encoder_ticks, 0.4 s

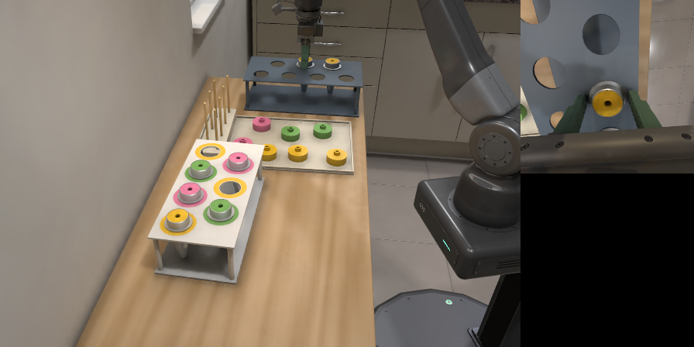R joints 57 50 55 0 75 -41, 349 -570 115, 0 0 -100, -29 -96 0, 58. Torso joints 451. Base. Camera 695 778 737, -12 -79 -60, -99 16 -1
2699,2622,2673,2049,2896,1587,58,451,0,0,2048

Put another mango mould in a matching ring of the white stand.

2699,2623,2672,2049,2897,1587,18,451,0,0,2048
